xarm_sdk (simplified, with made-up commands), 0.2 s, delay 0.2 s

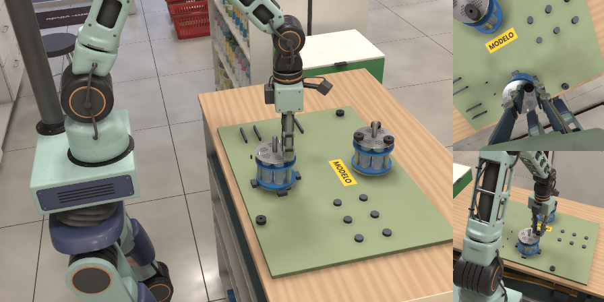R 454 -50 132, 0 0 -100, -22 -98 0, 26. Base. Camera 148 -1032 832, 13 82 -56, 98 -20 -7
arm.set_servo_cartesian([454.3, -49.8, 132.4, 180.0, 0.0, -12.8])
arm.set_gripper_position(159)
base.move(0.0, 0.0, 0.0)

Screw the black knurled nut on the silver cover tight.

arm.set_servo_cartesian([454.5, -49.5, 132.4, 179.9, 0.0, -53.7])
arm.set_gripper_position(95)
base.move(-0.1, 0.1, 0.0)
